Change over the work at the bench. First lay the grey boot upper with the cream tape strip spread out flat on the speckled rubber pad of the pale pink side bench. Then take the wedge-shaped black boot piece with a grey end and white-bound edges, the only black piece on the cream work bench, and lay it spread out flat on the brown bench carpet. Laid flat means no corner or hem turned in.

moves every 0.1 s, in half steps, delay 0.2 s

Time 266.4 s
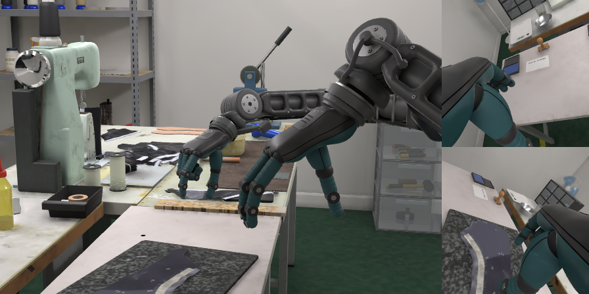C513 R489594569484596479430474433040t515509624i515584626m506544574r490540566e592557637 L523564443499600500598501519096t515512623i521394624m504394625r487393622e592548374

B499497500
B497492499
R499500503 B494486498
B492480497
B491475496
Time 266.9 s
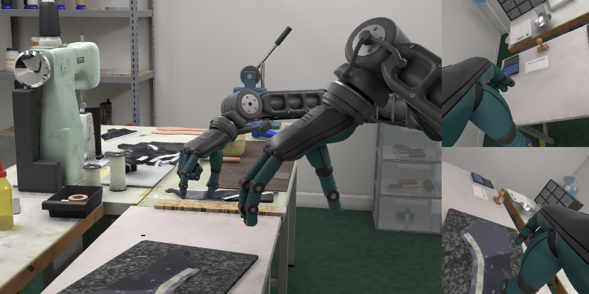C513 R490594572484596479430474434040t515509624i515584626m506544574r490540566e592557638 L524563445499600500598501519096t515512623i521394624m504394625r487393622e592548376

B489470495
B487464495
B485459494
B483455493
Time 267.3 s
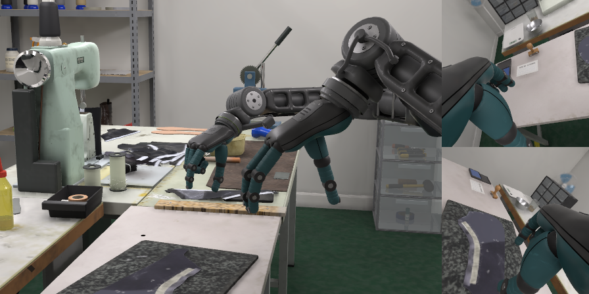C513 R493594586484596479429474434040t515509624i515584626m506544574r490540566e596557650 L525563459499600500599501517096t515512623i521394624m504394625r487393622e593548387

B483451492
B482447492
B480443492
B480440491
